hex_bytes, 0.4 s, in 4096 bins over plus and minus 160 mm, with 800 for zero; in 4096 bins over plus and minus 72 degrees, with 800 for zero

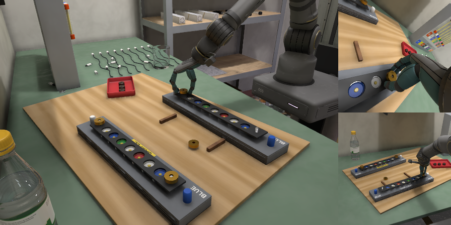R 38 341 794, 0 100 0, -95 0 32, 33, tips 13 17 104, 17 62 106, 3 62 106. Base. Camera 411, -1 47 88, 100 3 0

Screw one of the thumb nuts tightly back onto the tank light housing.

8007F380480C7FC4A3952800800800800800800800800800800800800
